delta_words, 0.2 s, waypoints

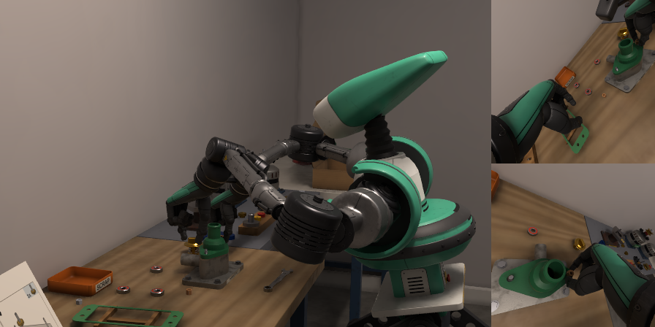R -55 488 1709, 1 100 -3, -65 3 76, 5, tips 15 33 124, 16 62 126, 6 44 68, -10 40 61, -21 40 54. L -113 410 1437, -1 100 0, 79 1 -61, 15, tips 15 -26 125, 15 -68 126, 6 -43 74, -10 -40 66, -22 -39 60. Base. Camera 575, 0 17 99, 100 -1 0

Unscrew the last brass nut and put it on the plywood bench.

R up 1 tipaway 1 cw 28 close 2t500501501i500497500m500499507r500500505l500499505 L right 0 tipaway 0 close 1t500500500i499500500m500500499r500500500l501500499 B500500500
